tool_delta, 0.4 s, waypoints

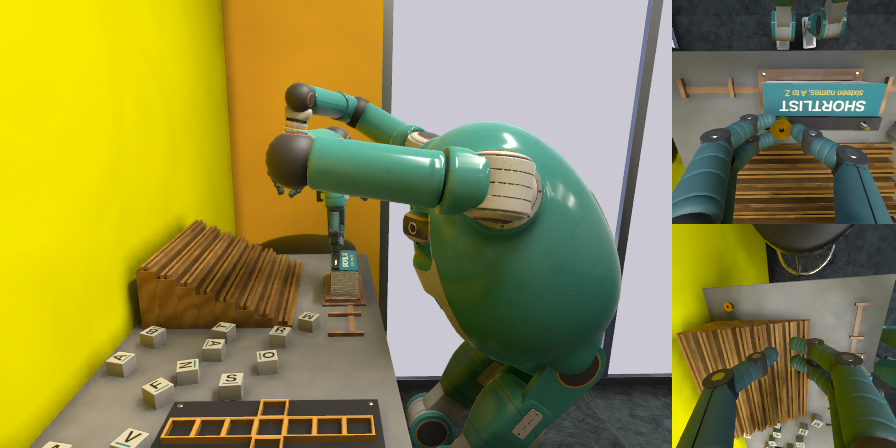R -128 212 1205, -17 99 0, 99 17 1, 11, tips 0 -15 145, 12 13 146, -12 14 146. L -4 315 1063, 0 100 -1, -5 -1 -100, 14, tips 0 15 144, 12 -16 146, -12 -15 146. Base. Camera 414, 0 24 97, 100 1 0

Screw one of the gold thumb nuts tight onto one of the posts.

R500501500499500500500t500501500i500499500m500500500 L501500499500499474507t500504500i500496500m500496500 B500500500
